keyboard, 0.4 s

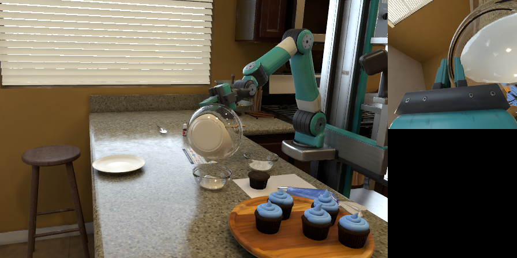R 46 197 1094, -74 24 -63, 34 94 -4, 11. Camera 473, 1 24 97, 100 -3 0

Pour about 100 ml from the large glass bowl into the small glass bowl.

> a8 f7 s36 i12 q8 l3 x11
